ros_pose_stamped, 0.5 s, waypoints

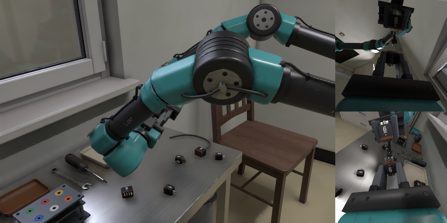R 716 142 888, -2 96 -26, 88 14 46, 26. L 682 213 938, 0 -97 25, 86 13 49, 26. Camera 267 917 1313, 43 -81 -41, -89 -46 -3
right_pose: {position: {x: 0.7163, y: 0.1418, z: 0.8878}, orientation: {x: -0.399, y: -0.687, z: -0.519, w: 0.315}}
right_gripper: {position: 0.0258}
left_pose: {position: {x: 0.6819, y: 0.2129, z: 0.9381}, orientation: {x: 0.530, y: 0.306, z: -0.393, w: 0.687}}
left_gripper: {position: 0.0261}

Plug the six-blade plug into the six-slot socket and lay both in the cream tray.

right_pose: {position: {x: 0.7143, y: 0.1473, z: 0.8911}, orientation: {x: -0.392, y: -0.688, z: -0.525, w: 0.312}}
right_gripper: {position: 0.0001}
left_pose: {position: {x: 0.6837, y: 0.2076, z: 0.9350}, orientation: {x: 0.528, y: 0.306, z: -0.394, w: 0.687}}
left_gripper: {position: 0.0000}
